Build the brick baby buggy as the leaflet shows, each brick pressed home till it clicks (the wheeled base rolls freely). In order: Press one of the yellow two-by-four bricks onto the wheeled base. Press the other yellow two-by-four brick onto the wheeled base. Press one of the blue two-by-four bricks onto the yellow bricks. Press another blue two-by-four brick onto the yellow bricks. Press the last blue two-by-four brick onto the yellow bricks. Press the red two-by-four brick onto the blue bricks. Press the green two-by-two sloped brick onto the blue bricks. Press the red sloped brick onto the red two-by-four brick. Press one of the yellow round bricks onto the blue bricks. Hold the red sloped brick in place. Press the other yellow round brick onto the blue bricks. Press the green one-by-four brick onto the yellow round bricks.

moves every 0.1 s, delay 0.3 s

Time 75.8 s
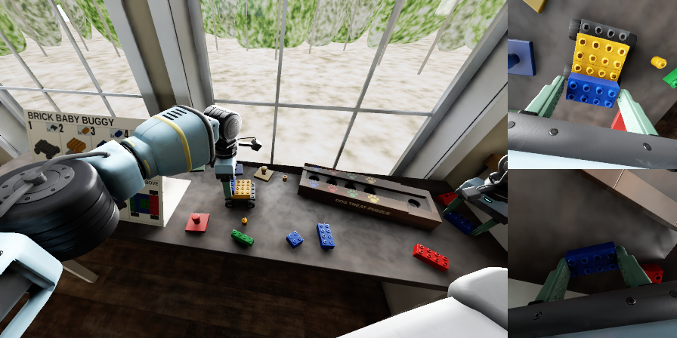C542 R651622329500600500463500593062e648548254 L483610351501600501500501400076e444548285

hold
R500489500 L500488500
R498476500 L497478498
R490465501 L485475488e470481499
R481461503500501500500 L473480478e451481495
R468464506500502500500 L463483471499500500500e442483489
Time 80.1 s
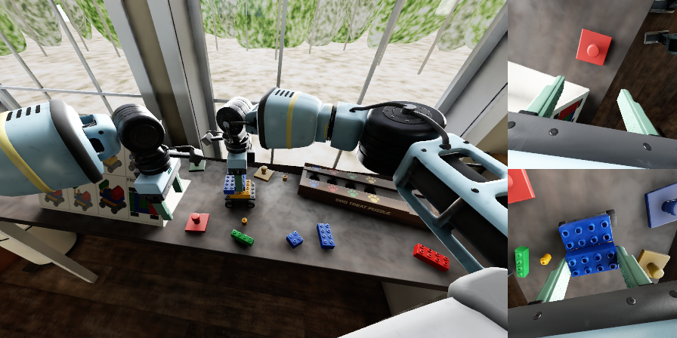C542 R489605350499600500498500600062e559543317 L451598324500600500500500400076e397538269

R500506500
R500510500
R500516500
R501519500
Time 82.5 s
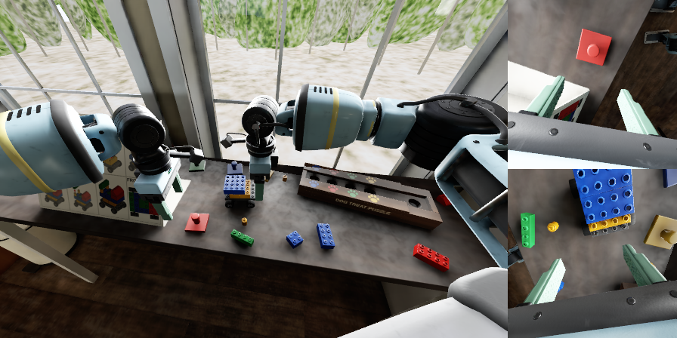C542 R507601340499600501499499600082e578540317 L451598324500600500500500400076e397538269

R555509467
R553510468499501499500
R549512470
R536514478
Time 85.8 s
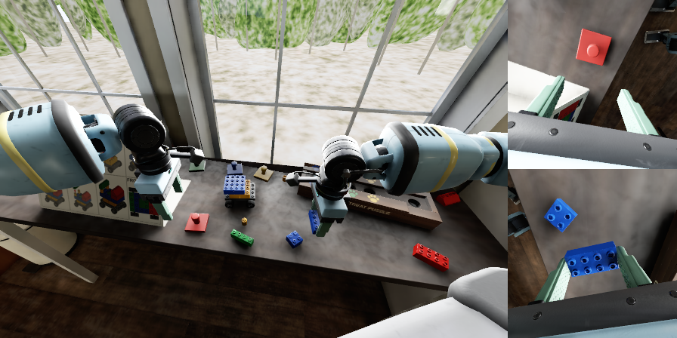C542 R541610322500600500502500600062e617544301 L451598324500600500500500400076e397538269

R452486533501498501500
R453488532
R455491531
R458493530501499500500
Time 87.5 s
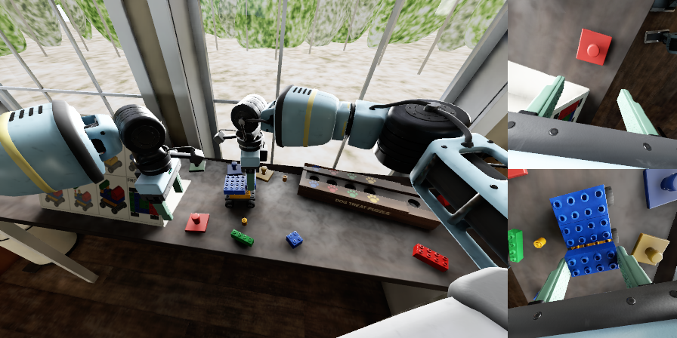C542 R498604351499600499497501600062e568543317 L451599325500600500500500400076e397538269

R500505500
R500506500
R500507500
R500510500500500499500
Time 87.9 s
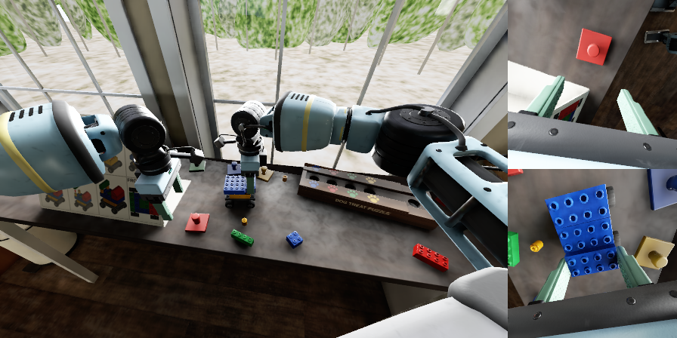C542 R497607351499600499497501600062e567544317 L451599325500600500500500400076e397538269

R501514500
R501512500500500499500
hold
hold
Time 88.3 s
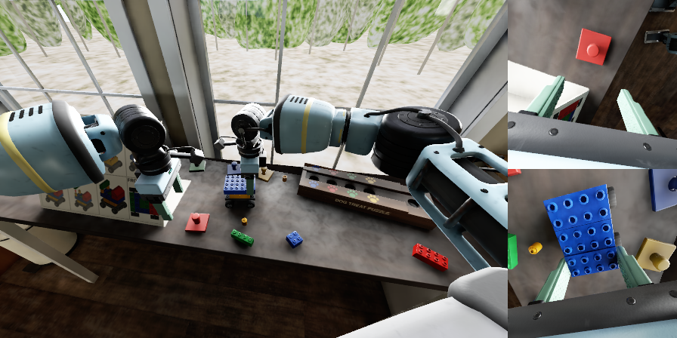C542 R497609351499600500497500600062e567546318 L451599325500600500500500400076e397538269

hold
hold
R502507500
R502502500500500499513
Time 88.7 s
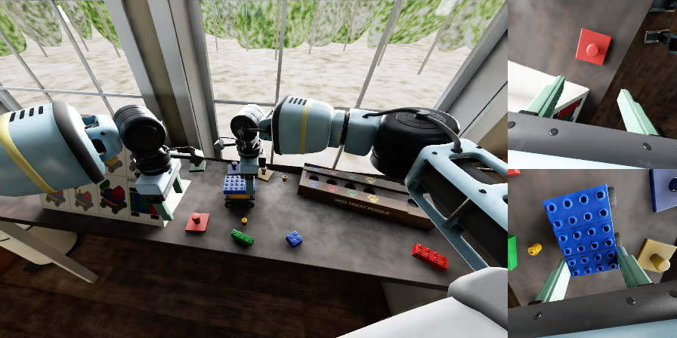C542 R497609351499600500497500600062e566546318 L451599325500600500500500400076e397538270

R501501500
hold
R500499499
R500497499
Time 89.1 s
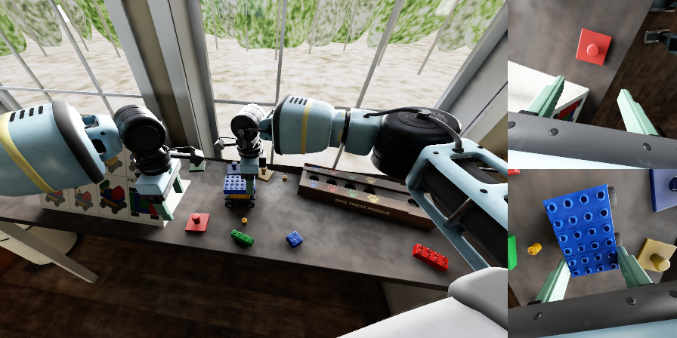C542 R497609351499600500497500600071e567545318 L451599325500600500500500400076e397538269

R501488500
R505478498
R523478490499498500500
R544485481499495500507
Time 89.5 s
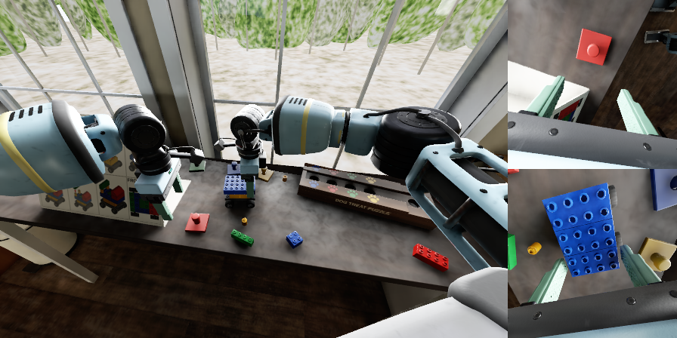C542 R497609351500600500497500600075e567545317 L451599325500600500500500400076e397538269

R556493476500490501500e560490490
R559500474500487500500e563494484
R558503473499486500500
R559505473499485500500
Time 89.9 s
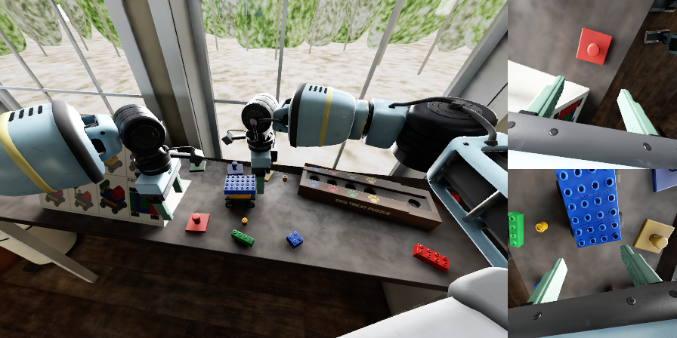C542 R507601347500600500494500600082e579541317 L451599325500600500500500400076e398538269

R559504474499484500500
R560505473499485499500
R560504473499485499500
R559504473499485500500
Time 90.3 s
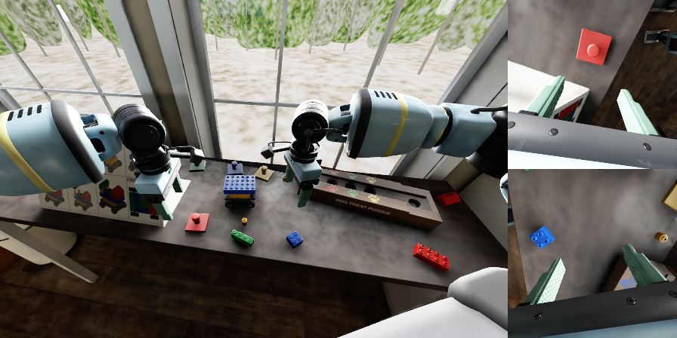C542 R532601336499600500474499596082e605540308 L451598324500600500500500400076e397538269

R558504474500485500500
R558505474500486500500
R558504473499486500500
R558504473499485499500
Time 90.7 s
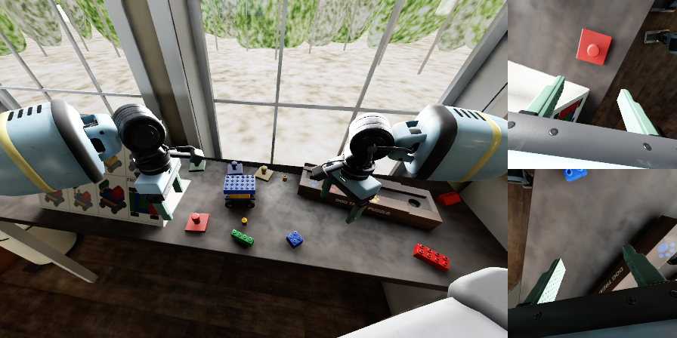C542 R558603325500600500452500588082e628543291 L451598324500600500500500400076e397538269

R558504474499485499500
R558504474499486500500e518509435 Le501500500
R557506474500488500500
R552508476500490500500
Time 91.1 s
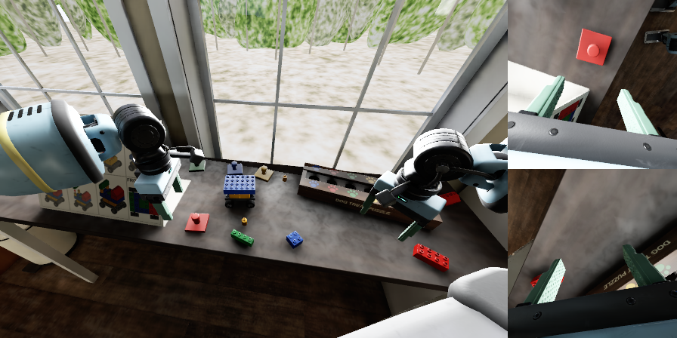C542 R584605314500600500434500575082e644546266 L451598324500600500500500400076e397538269

R539511481499494500500
R524512489
R511508495500499499500
hold
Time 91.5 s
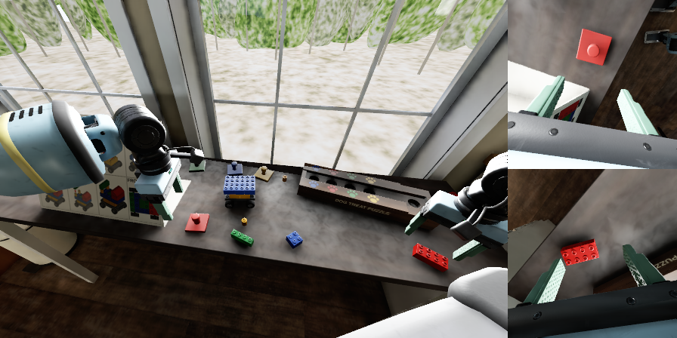C542 R608608304500600500422500562082e650550239 L451599325500600500500500400076e397538269

R500500500
hold
R500501501
R497506504
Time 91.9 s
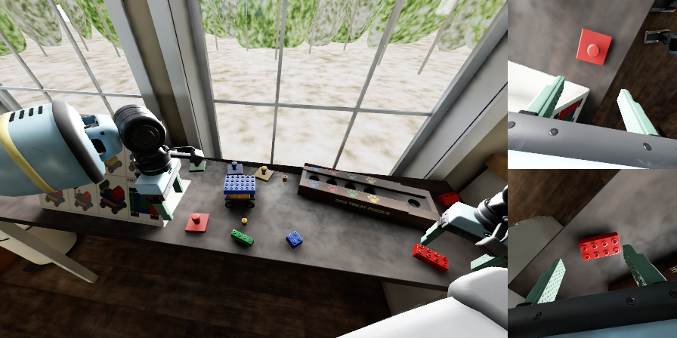C542 R614611301500600500420500560082e651550232 L451599325500600500500500400076e397538269

R495513506
R495519506
R496522504e501501509
R498519502e501502506
R500513500500499499460e501501503
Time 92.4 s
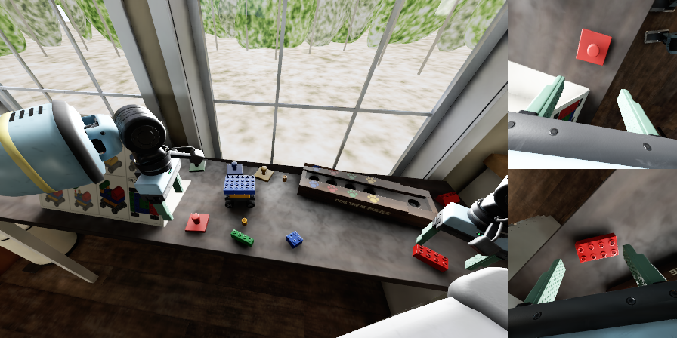C542 R613614302500600500420500560082e651550235 L451599325500600500500500400076e397538269

R500506500501499499460
R500503500500500500460
R500501500500501501460
R500501500500500500490
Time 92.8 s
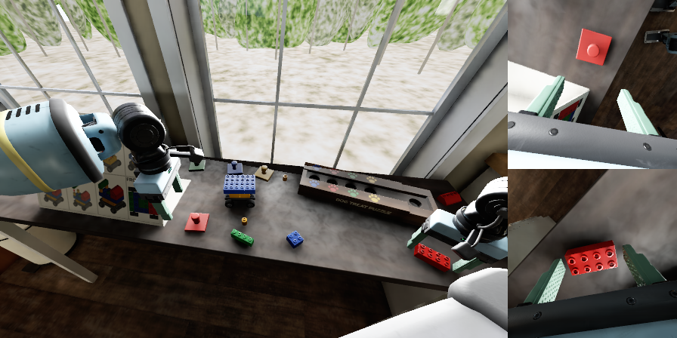C542 R612621303501600500420500560075e651549238 L451598324500600500500500400076e397538269

R500501500500500500490
R500501500500500500490
hold
hold
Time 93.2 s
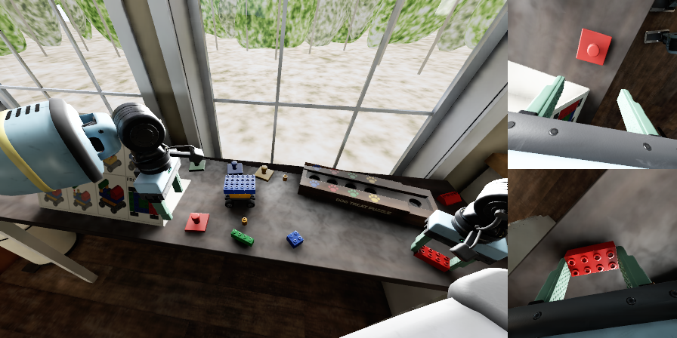C542 R612621303501600500420501560062e651549238 L451598324500600500500500400076e397538269

R499489500
R494478502
R477474509500502501500
R458476517500505501500
R446483522500508500500
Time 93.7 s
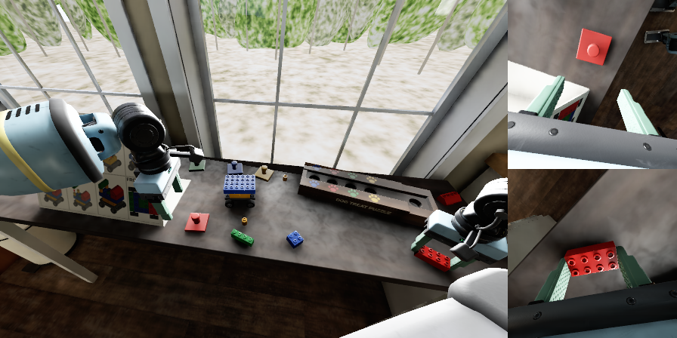C542 R612620303501600500420501560062e651549238 L451598324500600500500500400076e397538269

R442489523500511499500
R440492523500513500500e480492566
R441492523500514501500e474488563
R442492523500514501500
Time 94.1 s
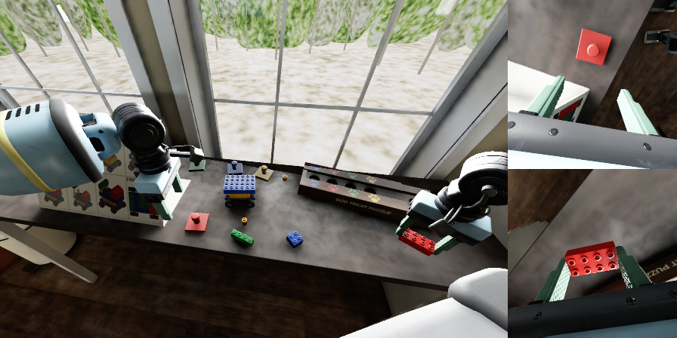C542 R597610309500600500424500565062e649547252 L451598324500600500500500400076e397538269

R441493523500514500500
R440493523501513500500
R440492523501513500500
R441492522500514501500e452491542
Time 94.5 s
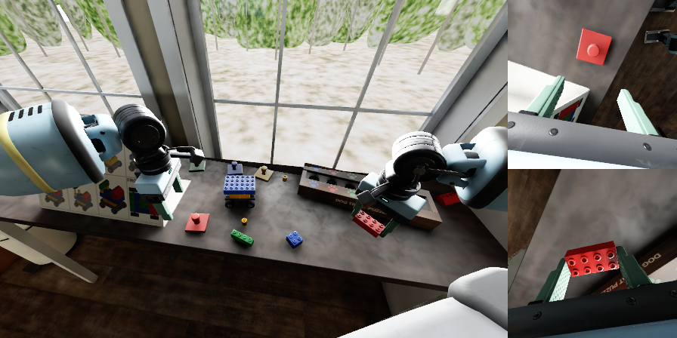C542 R571607318500600500439501579062e637544279 L451599324500600500500500400076e397538269

R441493523500514501500e450492537
R441492523501513501500e448493532
R441493523501513500500e445496528
R441493523501514500500e444496523
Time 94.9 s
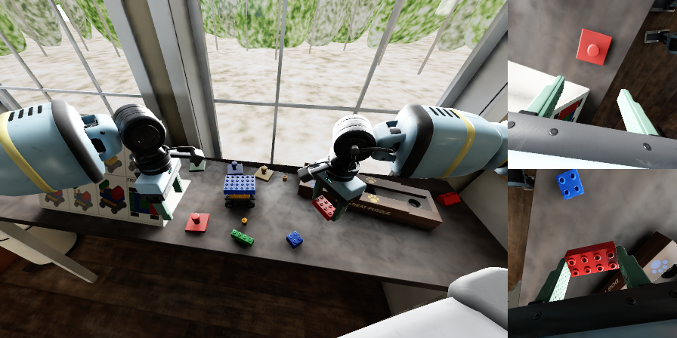C542 R545604327500600499456501590062e617541301 L451599324500600500500500400076e397538269

R441493522501513501500e443496518
R441492522501513501500
R442493523500513500500
R443495523500511500500
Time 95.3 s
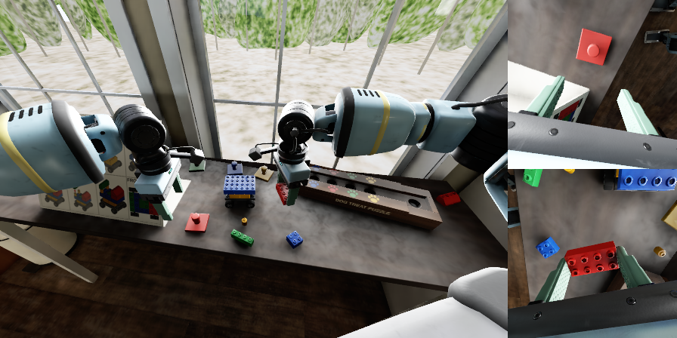C542 R519601337500600499475501597062e592538313 L451599324500600500500500400076e397538269

R447497521501508501500
R461502516
R476507510501501500500
R490506506
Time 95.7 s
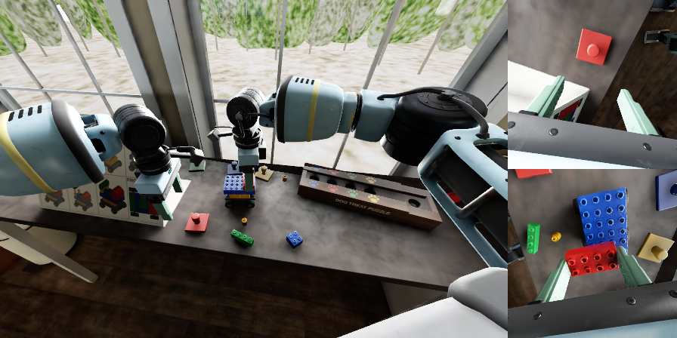C542 R493598346500600499494501600062e565538317 L451599324500600500500500400076e397538269

R498502502501500500500
hold
hold
R501503501
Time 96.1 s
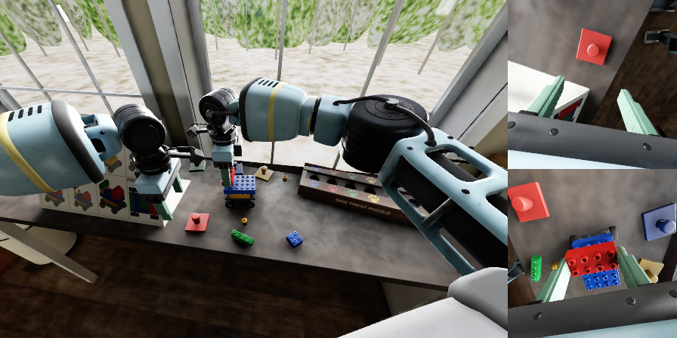C542 R481599350499600499498501600062e550540315 L451599324500600500500500400076e397538269

R501505501
R501506501
R500506500500499499500
R500506500
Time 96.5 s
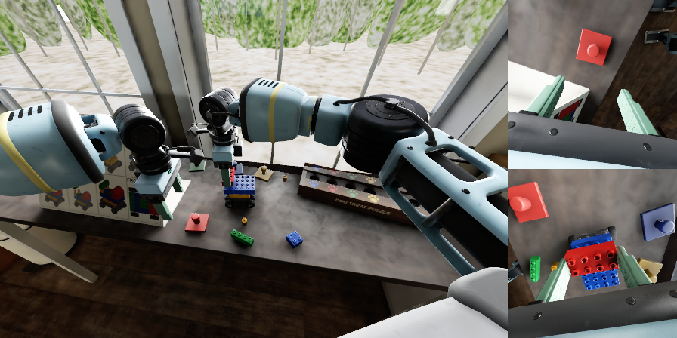C542 R481600350499600500498500600062e551540316 L451599324500600500500500400076e397538269

R500505500
R500506500
R501508500
R501514500
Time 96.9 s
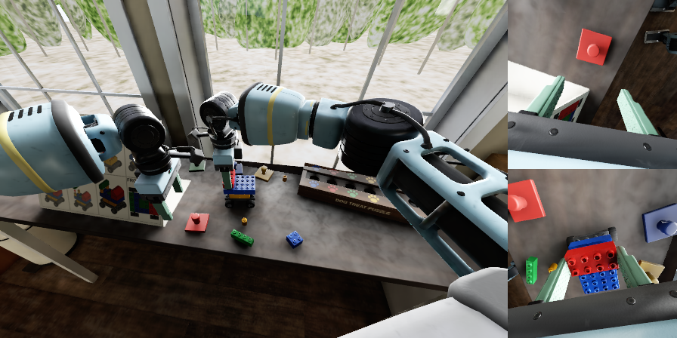C542 R481602351500600500497500600062e550542316 L451599324500600500500500400076e397538269

R501520500500500500500
R501520500
hold
hold
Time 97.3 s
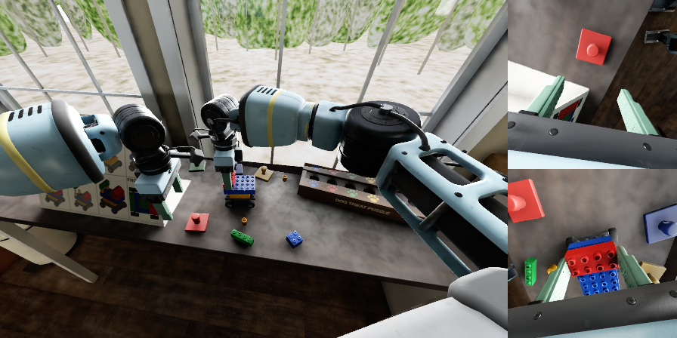C542 R481603351499600500497500600063e550543316 L451598325500600500500500400076e397538269

hold
R502510500
R502501500
R501497499
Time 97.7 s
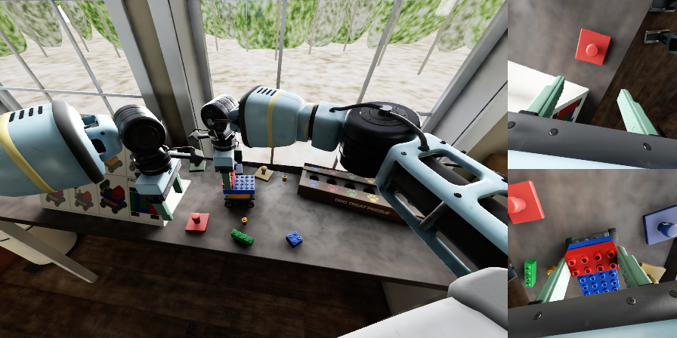C542 R481603351499600500497500600062e550543316 L451599325500600500500500400076e397538270

R500495499
hold
hold
R500500500
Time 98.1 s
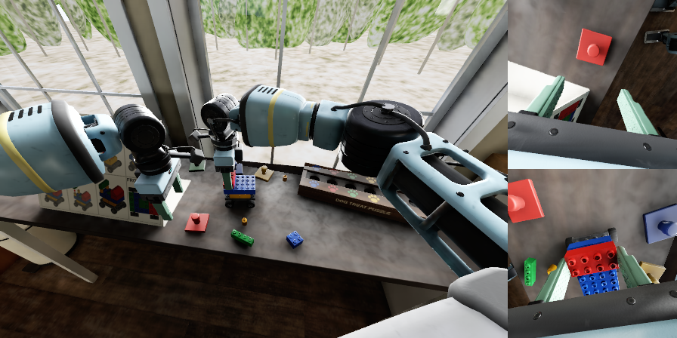C542 R481603350500600500497500600062e551542315 L451599324500600500500500400076e397538269

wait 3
R500501500500501500500
R500503500
R500505500
R500506500
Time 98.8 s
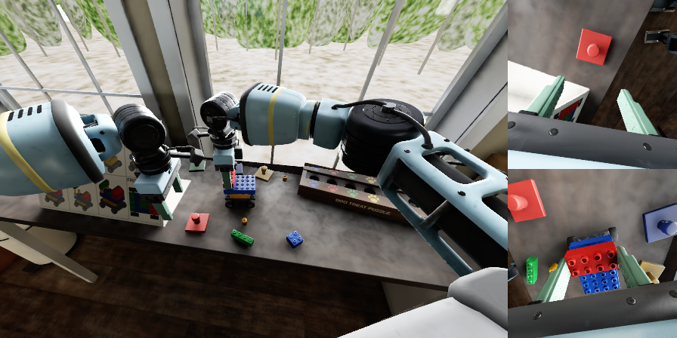C542 R481602350500600500497500600062e551542316 L451598324500600500500500400076e397538269

R500508500
R500513500
R501519500500500500500
R502520500
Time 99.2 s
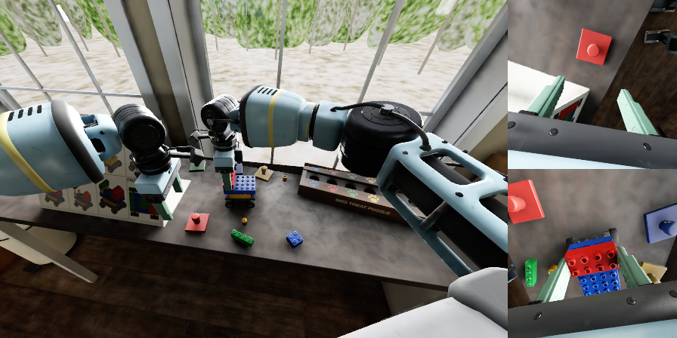C542 R481603351499600500498500600062e550543316 L451598324500600500500500400076e397538269

hold
hold
hold
hold
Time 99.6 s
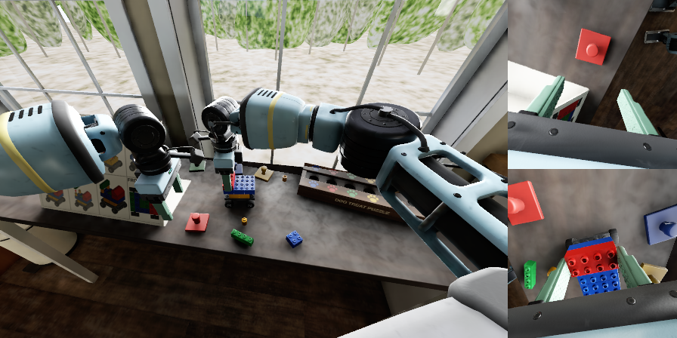C542 R481604351499600501498499600062e550544316 L451599325500600500500500400076e397538270

R501509500
R501503500499500499513
R501501500
hold
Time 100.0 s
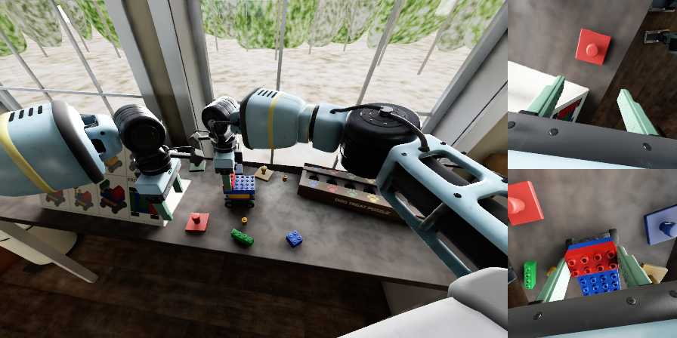C542 R481604351499600501498499600062e550544316 L451599325500600500500500400076e397538270

hold
R500497500 L500498499500501500475
R501487500 L498490496500505500500
R505477498500501500500 L496479491500510500500
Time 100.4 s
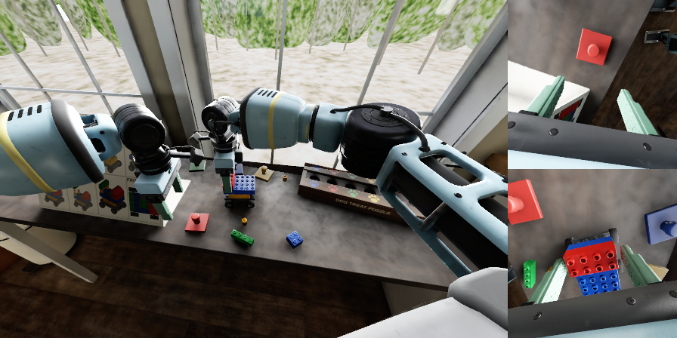C542 R481604350499600500498500600075e551543316 L451598324500600500500500400076e397538269

R522472492500508500500e529479502 L496472488500519500500
R541474486500517500506 L496471487500526500500
R551479484500524500500 L496470487499530500500e492486492
R553486483499529500500 L496470487499531500500
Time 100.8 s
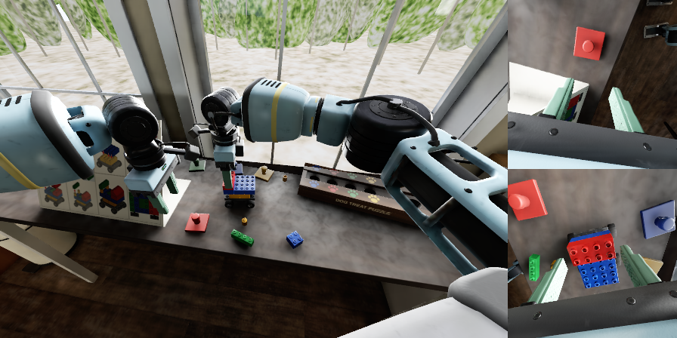C542 R483598350499600500500500600075e552541316 L450592322500600500489500401051e396536267

R552489483499530500500 L496470487500530500500
R552490482499531499500 L495471487500530500500
R552489482500531499500 L495470488499530500500e495488492
R553490482500531499500 L495471488499530500500e496487492
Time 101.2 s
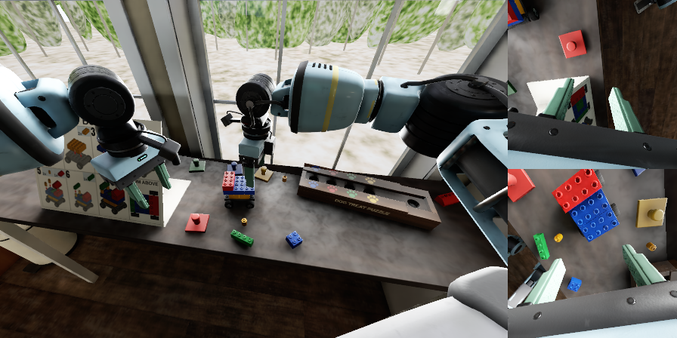C542 R504590344499600500536500593081e574533316 L448580316500600500447500415051e392531264

R553490482499531500500 L496471487500530500500e496488492
R553489482499531500500 L496470487500531500500
R552490482499531499500 L495470488500531500500
R551490482499530499500e543499469 L495471487499530500500e498481490
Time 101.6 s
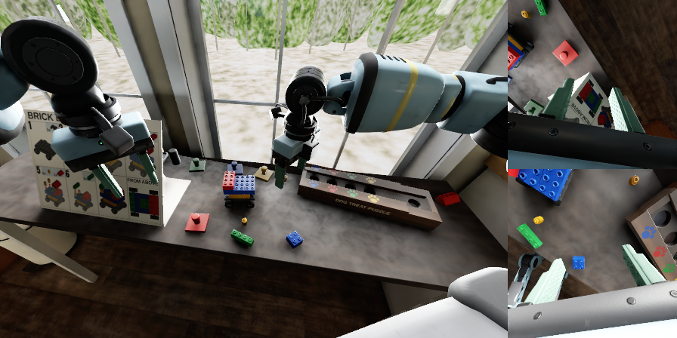C542 R527585336500600501573500568081e597530310 L446566311500600500415500447051e390525260

R552491482499528499500 L495470486499530500500e498477487
R551493483499525500500 L495469486500528500500e499476486
R540501486499516500500 L495476487500519500500e498482487
R526505491500506499500 L496483489500509500500
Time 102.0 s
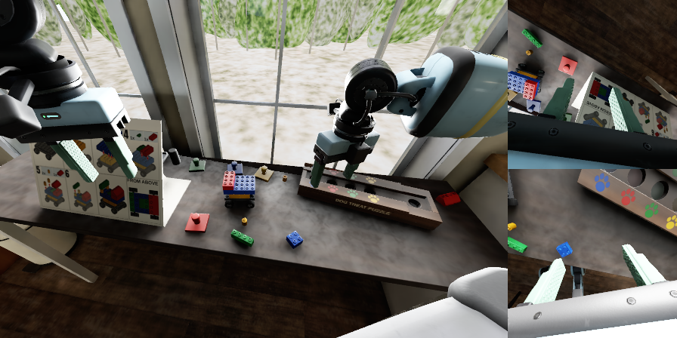C542 R550580329500600501596500529081e618530298 L444553305500600500400500491051e388520256

R512505496500501499500 L497493493
hold
hold
hold
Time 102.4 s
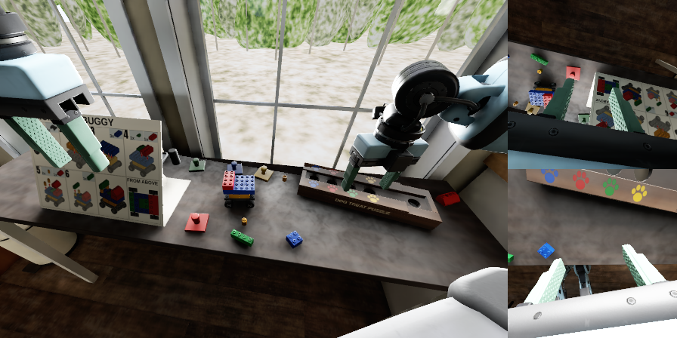C542 R565581324500600500600500509081e631533286 L442543300500600500401500515051e387512251

hold
B501501499
B503504498
B505507497
B508510496
B510513494
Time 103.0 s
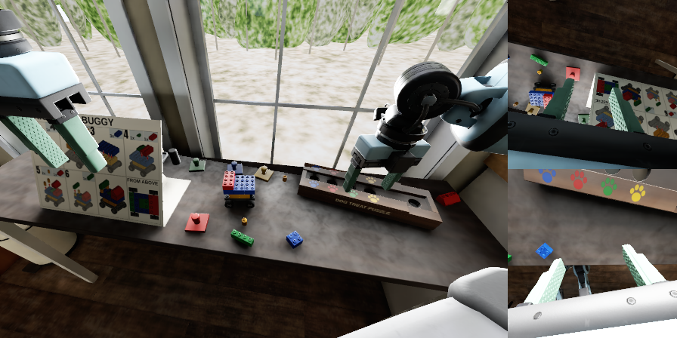C542 R565581324500600500600500509081e632534285 L442543299500600500401500515051e387512251

B512515492
B513518491
B515520491
R500500500 B517523490
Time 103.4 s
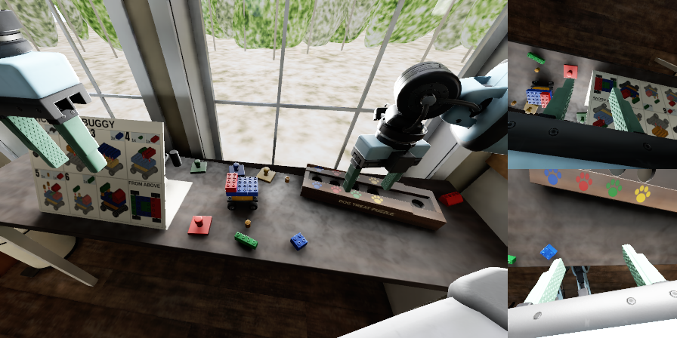C542 R565581324500600500600500510081e632534285 L442543299500600500401500515051e387512250

B519525488
B521527486
B523529486
B524531485
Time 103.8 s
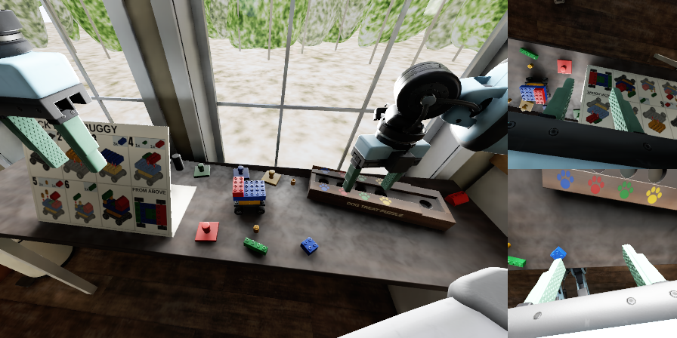C542 R565581324500600500600500510081e632534285 L442543299500600500401500515051e387512251

B525532484
B526534484
B528535483
B529537482
